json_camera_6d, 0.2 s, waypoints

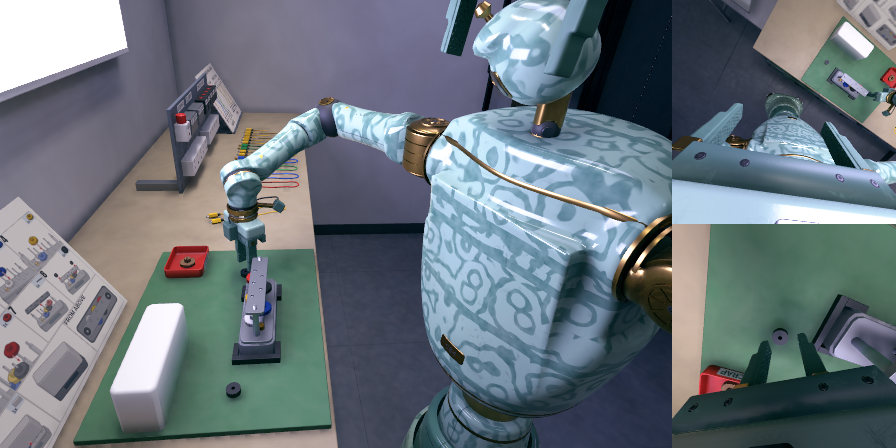R -214 89 1008, -4 88 48, 64 40 -66, 38. L 140 -148 356, -19 89 41, -44 -45 78, 110. Base. Camera 631, 4 -88 -48
{"right": {"position": [-0.214, 0.089, 1.008], "rotation": [0.770, -0.278, 0.574, 0.637, 0.396, -0.662], "gripper": 0.038}, "left": {"position": [0.140, -0.148, 0.356], "rotation": [-0.876, 0.029, -0.482, -0.442, -0.448, 0.777], "gripper": 0.110}, "base": [0.000, 0.000, 0.000]}

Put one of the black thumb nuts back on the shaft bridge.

{"right": {"position": [-0.215, 0.096, 1.017], "rotation": [0.693, -0.321, 0.646, 0.720, 0.361, -0.593], "gripper": 0.038}, "left": {"position": [0.140, -0.148, 0.356], "rotation": [-0.876, 0.029, -0.482, -0.442, -0.448, 0.777], "gripper": 0.110}, "base": [0.000, 0.000, 0.000]}
